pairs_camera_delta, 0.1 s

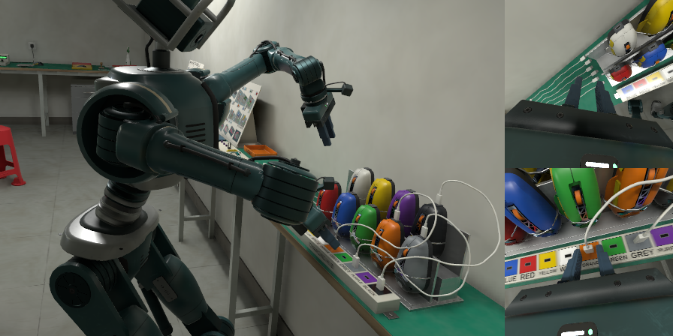R 186 172 1073, 61 66 44, 34 29 -90, 28. L 211 -84 1243, 35 77 53, -42 64 -65, 26. Base. Camera 1307, 7 -96 -28

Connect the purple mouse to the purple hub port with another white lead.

R: position x=-9 y=-10 z=-7 | L: position x=+0 y=+0 z=+0 rotation rx=+1.1 ry=+1.2 rz=+1.5
